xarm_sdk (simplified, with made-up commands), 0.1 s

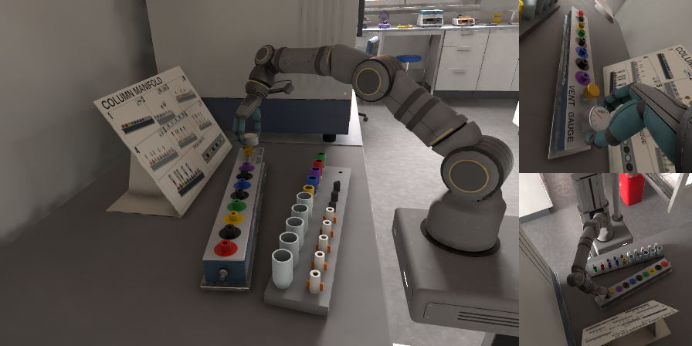R 559 -181 101, 0 0 -100, 53 85 0, 41, tips 12 7 105, 20 61 106, 5 59 106. Base. Camera 333 674 431, 20 -87 -44, -98 -21 -4
arm.set_servo_cartesian([559.2, -181.3, 100.7, -180.0, 0.0, 148.0])
arm.set_gripper_position(430)
arm.move_thumb(12.5, 6.6, 104.6)
arm.move_index(20.3, 60.9, 105.7)
arm.move_middle(5.3, 59.0, 106.3)
base.move(0.0, 0.0, 0.0)

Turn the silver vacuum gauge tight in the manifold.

arm.set_servo_cartesian([560.7, -183.1, 100.6, -180.0, 0.0, 123.6])
arm.set_gripper_position(397)
arm.move_thumb(12.5, 7.1, 104.6)
arm.move_index(20.3, 56.8, 105.7)
arm.move_middle(5.3, 58.4, 105.0)
base.move(0.1, 0.0, 0.0)
